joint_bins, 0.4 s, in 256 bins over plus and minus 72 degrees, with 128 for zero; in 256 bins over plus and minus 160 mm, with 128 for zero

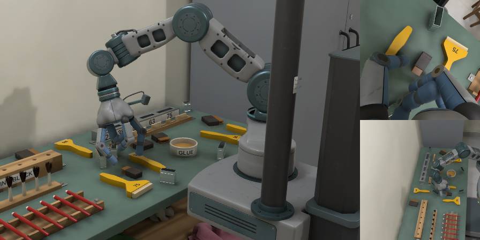R joints 58 -85 45 78 -34 73 -20, 441 109 56, -36 -1 -93, 16 98 -7, 63, tips 0 -41 157, -15 0 128, 0 41 158, 23 0 97. Torso joints 568. Base. Camera -534 1012 615, 62 -72 -33, -75 -66 2

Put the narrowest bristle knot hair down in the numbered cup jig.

122 138 132 125 116 131 119 100 128 128 128 128 128 128 128 128 128 128 128 128 128 128 128 128
